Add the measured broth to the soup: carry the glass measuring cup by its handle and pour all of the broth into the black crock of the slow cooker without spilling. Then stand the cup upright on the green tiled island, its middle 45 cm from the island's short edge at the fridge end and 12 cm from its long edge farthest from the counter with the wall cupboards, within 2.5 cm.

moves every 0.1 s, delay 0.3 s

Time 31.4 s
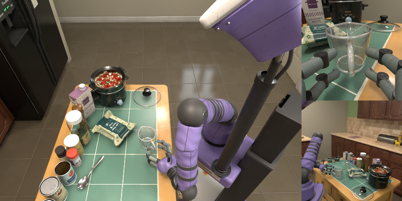C546 R503718385450516585586500550039t518472646i518528647m482528646r482473646e533633365

R510464484493500496500
R508460487493500496500
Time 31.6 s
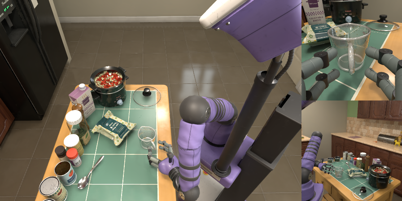C546 R505715381450519585586500551039t518472646i518528647m482528646r482473646e535630366

R506461489493500496500
R506466491494500496500
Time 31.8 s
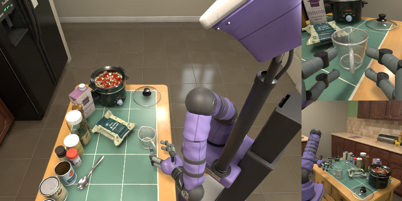C546 R507708377451525583586500551039t518472646i518528647m482528646r482473646e539624370

R504474493495500497500
R502483495497500499500
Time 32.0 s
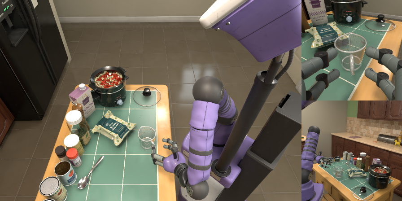C546 R509699374452532582586500551039t518472646i518528647m482528646r482473646e545618375

R501492498
R500498499500500500500
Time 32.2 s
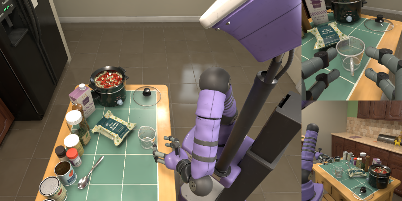C546 R510693373453537580586500551039t518472646i518528647m482528646r482473646e550612380

hold
hold
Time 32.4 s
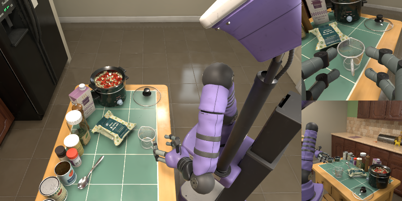C546 R511690372453539579586500551039t518472646i518528647m482528646r482473646e553610383

hold
hold
